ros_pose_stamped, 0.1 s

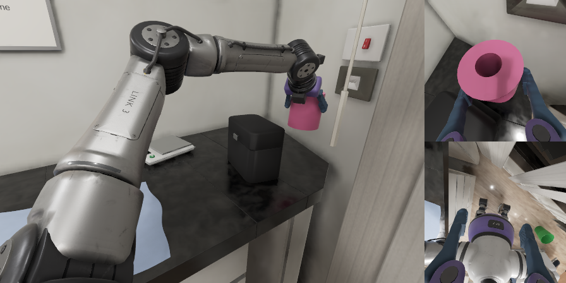R 372 62 346, 0 0 -100, 0 -100 0, 100. L 699 487 233, 70 31 -64, 41 -91 0, 90. Camera 91 78 387, 50 78 -38, 84 -54 0
right_pose: {position: {x: 0.3718, y: 0.0618, z: 0.3459}, orientation: {x: -1.000, y: 0.000, z: 0.000, w: 0.000}}
right_gripper: {position: 0.1000}
left_pose: {position: {x: 0.6986, y: 0.4866, z: 0.2325}, orientation: {x: -0.886, y: -0.189, z: -0.414, w: 0.086}}
left_gripper: {position: 0.0905}

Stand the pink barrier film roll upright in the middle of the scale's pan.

right_pose: {position: {x: 0.3715, y: 0.0616, z: 0.3460}, orientation: {x: -1.000, y: 0.000, z: 0.000, w: 0.000}}
left_pose: {position: {x: 0.6799, y: 0.5217, z: 0.2658}, orientation: {x: -0.870, y: -0.251, z: -0.408, w: 0.114}}
left_gripper: {position: 0.0812}
